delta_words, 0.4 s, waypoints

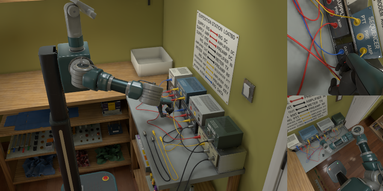R 134 983 1415, 30 89 -35, 76 0 65, 11, tips 17 28 106, 18 66 108, 6 44 74, -10 40 66, -21 39 60. Base. Camera 1031, -1 51 86, 100 1 0

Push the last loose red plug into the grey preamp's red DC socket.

R left 1 tipaway 0 close 7t500504500i500495500m500500500r500500499l500500500 B500500500
